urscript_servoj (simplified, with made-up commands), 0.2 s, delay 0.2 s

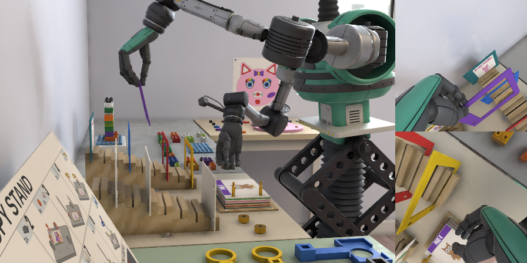R joints 14 23 -41 126 33 -78 145, 367 66 84, 17 94 -31, 17 -33 -93, 13, tips 15 33 124, 21 61 125, 4 61 125, -12 62 122, -27 63 109. L joints 96 34 -70 81 70 -86 40, 610 124 310, -15 -3 -99, -98 10 15, 0, tips 16 -41 125, 22 -55 126, 5 -54 125, -13 -52 122, -27 -51 109. Torso joints 246. Base. Camera 664 1334 391, -17 -97 -17, -99 17 1
right: servoj([0.2436, 0.4029, -0.7214, 2.1947, 0.5747, -1.3619, 2.5329])
right: rq_move(220)
right: set_thumb([0.015, 0.033, 0.124])
right: set_index([0.021, 0.061, 0.125])
right: set_middle([0.004, 0.061, 0.125])
right: set_ring([-0.012, 0.062, 0.122])
right: set_little([-0.027, 0.063, 0.109])
left: servoj([1.6828, 0.5917, -1.2229, 1.4151, 1.2213, -1.4946, 0.6904])
left: rq_move(255)
left: set_thumb([0.016, -0.041, 0.125])
left: set_index([0.022, -0.055, 0.126])
left: set_middle([0.005, -0.054, 0.125])
left: set_ring([-0.013, -0.052, 0.122])
left: set_little([-0.027, -0.051, 0.109])
set_torso([0.246])
set_base([0.000, 0.000, 0.0000])

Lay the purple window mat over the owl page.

right: servoj([0.1803, 0.5019, -0.6624, 2.2854, 0.5759, -1.1006, 2.3736])
right: rq_move(218)
right: set_thumb([0.016, 0.032, 0.124])
right: set_ring([-0.012, 0.062, 0.121])
right: set_little([-0.027, 0.064, 0.109])
left: servoj([1.6168, 0.8053, -1.2118, 1.6271, 1.4058, -1.6296, 0.7102])
left: set_thumb([0.016, -0.056, 0.119])
left: set_index([0.020, -0.045, 0.122])
left: set_middle([0.005, -0.051, 0.123])
left: set_ring([-0.012, -0.050, 0.121])
set_base([0.000, 0.000, -0.0001])
